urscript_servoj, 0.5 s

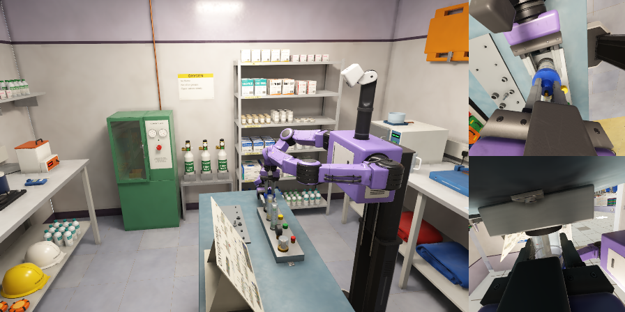R joints 86 57 48 94 35 -67 59, 433 -140 79, -3 99 -15, -100 -3 0, 51. L joints 91 -7 85 74 -56 -103 0, 433 -143 149, 0 0 -100, -92 40 0, 23. Torso joints 828. Base. Camera 727 1163 792, -8 -95 -32, -100 9 -1
servoj([1.4955, 0.9885, 0.8361, 1.6373, 0.6083, -1.1659, 1.0253]) # right
rq_move(116) # right
servoj([1.5845, -0.1221, 1.4780, 1.3001, -0.9734, -1.7936, -0.0018]) # left
rq_move(193) # left
set_torso([0.828])
set_base([0.000, 0.000, 0.0000])

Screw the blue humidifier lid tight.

servoj([1.4939, 0.9846, 0.8345, 1.6313, 0.6065, -1.1659, 1.0263]) # right
rq_move(143) # right
servoj([1.4242, -0.1244, 1.6503, 1.2925, -1.0833, -1.9892, -1.1750]) # left
rq_move(255) # left
set_torso([0.827])
